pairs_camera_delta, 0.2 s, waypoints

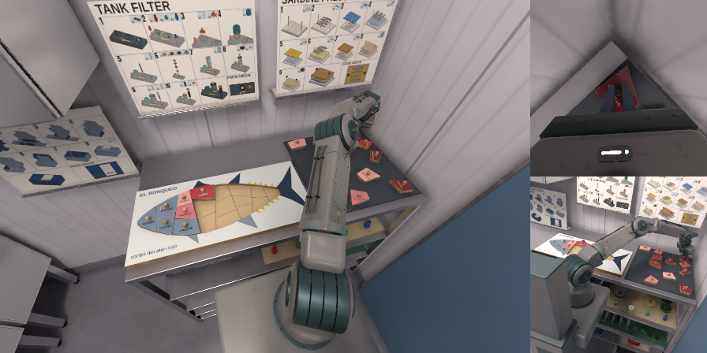R 433 -229 1000, 19 25 95, 92 29 -26, 12. Base. Head -17 49. Camera 641, 0 -66 -75

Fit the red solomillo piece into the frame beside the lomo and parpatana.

position x=-1 y=-10 z=-13 rotation rx=+0.1 ry=+0.1 rz=+0.0 grip=-11 | base forward=+0 left=+0 turn_left=+0.0
